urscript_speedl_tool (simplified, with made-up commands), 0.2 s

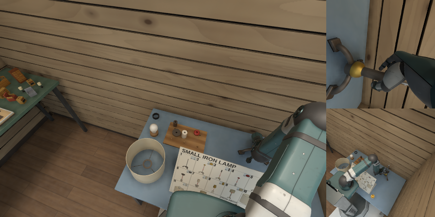R 581 817 411, 76 64 9, -10 -2 99, 25, tips 15 19 124, 15 75 125, 7 44 73. Base. Camera 1693, 0 78 63, 100 0 0

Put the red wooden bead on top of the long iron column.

speedl(in_tool([0.001, -0.002, -0.025, -0.04, 0.00, -0.03]), a=5)
rq_move(169)
set_thumb([0.004, -0.032, 0.000])
set_index([0.000, 0.027, 0.000])
set_middle([0.000, 0.002, 0.008])
set_base([0.000, 0.000, 0.00])
